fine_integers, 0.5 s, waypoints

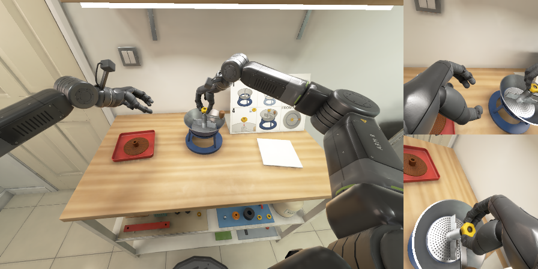R 594 -229 197, 1 2 -100, 89 45 2, 20, tips 16 28 124, 24 62 125, 7 65 125, -10 41 57, -21 40 52. L 614 -9 243, -7 -71 -71, -100 9 0, 44, tips 15 -17 124, 24 -76 125, 7 -76 125, -10 -40 66, -22 -39 60. Base. Head -20 41. Camera 85 -29 552, 69 -26 -68, -34 -94 1
59432,-22902,19677,-16495,-26734,-355,2035,1560,2818,12379,2432,6248,12505,652,6458,12504,-977,4107,5730,-2140,4046,5169,61417,-896,24306,16631,-18284,6934,4425,1520,-1713,12383,2372,-7633,12520,675,-7642,12494,-1031,-4004,6580,-2172,-3888,5951,0,0,0,-3464,7192

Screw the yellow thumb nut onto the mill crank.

59473,-23097,19634,-27703,-14614,-316,513,1762,4445,11887,2229,5283,12205,566,5466,12103,-1022,4285,5574,-2117,4087,5122,61435,-864,24293,16639,-18283,6928,4389,1528,-1762,12377,2370,-7642,12520,672,-7648,12491,-1040,-4024,6540,-2146,-3887,5954,-4,-2,2,-3465,7190
